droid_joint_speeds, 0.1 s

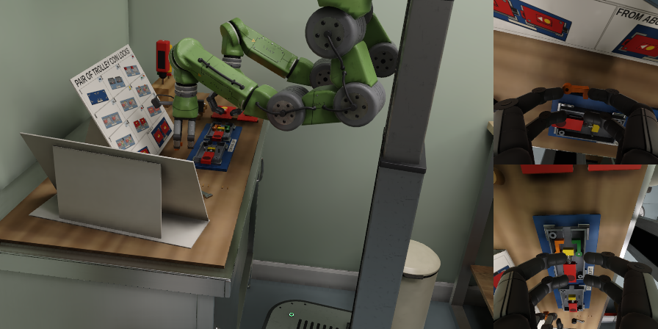R joints -6 -38 92 62 128 154 -63, 418 -110 75, -2 20 -98, -99 -16 -2, 21, tips 18 -19 130, 18 19 131, -18 19 131, -18 -18 131. L joints -10 -27 88 51 121 146 -120, 463 133 55, 1 0 -100, 33 -94 0, 32, tips 18 23 131, 18 -24 131, -18 -20 129, -18 20 129. Torso joints 737. Base. Camera -38 1408 621, 22 -88 -41, -96 -27 6

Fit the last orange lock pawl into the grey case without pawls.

[0.00, 0.01, -0.01, -0.01, 0.00, 0.00, 0.00, 0.83, 0.000, 0.000, 0.000, 0.000, 0.000, 0.000, 0.000, 0.000, 0.000, 0.000, 0.000, 0.000, -0.56, -0.42, 0.10, 0.34, -0.01, 0.01, 0.01, 0.87, 0.000, 0.000, 0.000, 0.000, 0.010, -0.010, 0.000, 0.010, -0.010, 0.000, -0.010, -0.010, 0.001, 0.000, 0.000, 0.00]
